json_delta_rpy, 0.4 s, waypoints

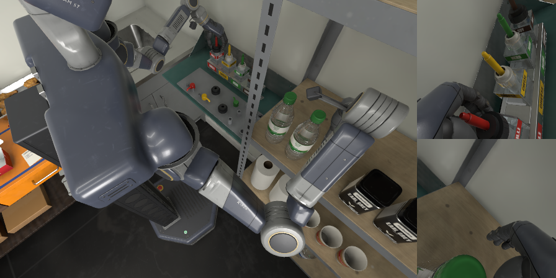R 494 -355 1230, 0 0 -100, 94 34 -1, 96, tips 15 -12 123, 21 106 124, 4 106 125, -13 107 122, -28 104 102. L 585 341 1036, 0 1 -100, -73 68 0, 36, tips 12 -22 124, 24 -74 126, 6 -71 125, -10 -43 56, -22 -42 51. Base. Camera 59 -432 1744, 23 43 -87, 82 -57 -7

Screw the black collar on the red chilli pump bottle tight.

{"right": {"position": {"x": -0.9, "y": -0.5, "z": 0.2}, "rotation": {"roll": 0.0, "pitch": 0.0, "yaw": -0.1}}, "left": {"position": {"x": -0.8, "y": -0.6, "z": 0.3}, "rotation": {"roll": 0.0, "pitch": 0.1, "yaw": -0.9}, "grip": 0.22, "thumb": {"thumb_x": -3.1, "thumb_y": -26.0, "thumb_z": -8.5}, "index": {"index_x": -1.4, "index_y": 16.5, "index_z": -4.0}, "middle": {"middle_x": 0.7, "middle_y": 11.4, "middle_z": -4.0}, "ring": {"ring_x": -0.1, "ring_y": 0.4, "ring_z": 0.0}, "little": {"little_x": 0.4, "little_y": 0.0, "little_z": -0.1}}, "base": {"forward": 0.1, "left": 0.0, "turn_left": 0.0}}
